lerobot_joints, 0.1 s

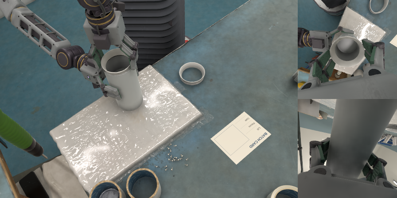R joints 60 48 -85 104 -149 -15 -147, 596 28 112, 40 92 1, -92 40 0, 89. L joints 111 21 -104 83 110 -86 59, 593 20 209, 0 0 -100, 1 100 0, 88. Torso joints 242. Camera 1044 241 742, -52 -18 -84, -14 98 -12
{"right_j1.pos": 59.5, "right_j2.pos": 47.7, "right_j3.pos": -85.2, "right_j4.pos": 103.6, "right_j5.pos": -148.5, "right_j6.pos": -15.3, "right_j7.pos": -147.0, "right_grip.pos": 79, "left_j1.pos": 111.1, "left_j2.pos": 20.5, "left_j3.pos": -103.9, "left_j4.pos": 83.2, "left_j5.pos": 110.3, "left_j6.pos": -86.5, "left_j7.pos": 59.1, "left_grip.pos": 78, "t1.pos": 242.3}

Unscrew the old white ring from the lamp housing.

{"right_j1.pos": 59.5, "right_j2.pos": 47.7, "right_j3.pos": -85.1, "right_j4.pos": 103.6, "right_j5.pos": -148.3, "right_j6.pos": -15.2, "right_j7.pos": -146.8, "right_grip.pos": 70, "left_j1.pos": 112.6, "left_j2.pos": 20.2, "left_j3.pos": -105.9, "left_j4.pos": 83.4, "left_j5.pos": 112.0, "left_j6.pos": -85.2, "left_j7.pos": 80.7, "left_grip.pos": 71, "t1.pos": 243.1}
